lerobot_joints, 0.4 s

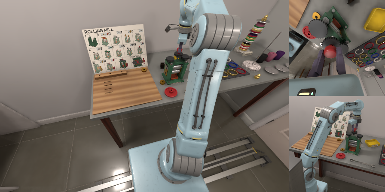R joints 24 28 5 69 -33 98 72, 579 -199 228, 1 -2 -100, 86 -51 2, 31. Torso joints 375. Base. Camera 14 166 556, 61 -16 -78, -25 -97 0
{"j1.pos": 23.6, "j2.pos": 28.5, "j3.pos": 5.1, "j4.pos": 69.1, "j5.pos": -33.4, "j6.pos": 98.2, "j7.pos": 71.7, "grip.pos": 43, "t1.pos": 374.6, "forward.pos": 0.0, "left.pos": 0.0, "turn_left.pos": 0.0}

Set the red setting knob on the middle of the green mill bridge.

{"j1.pos": 23.8, "j2.pos": 28.3, "j3.pos": 5.1, "j4.pos": 71.9, "j5.pos": -31.7, "j6.pos": 94.4, "j7.pos": 73.4, "grip.pos": 0, "t1.pos": 374.7, "forward.pos": 0.0, "left.pos": 0.0, "turn_left.pos": 0.0}
